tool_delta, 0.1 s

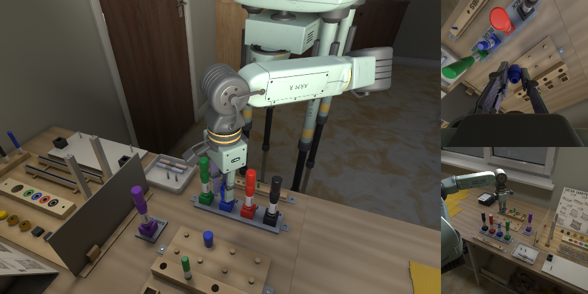R 1 441 405, 0 100 0, 48 0 -88, 23. Base. Camera 1355, -1 62 79, 100 2 0

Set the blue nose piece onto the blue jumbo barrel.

R509483494500500443477
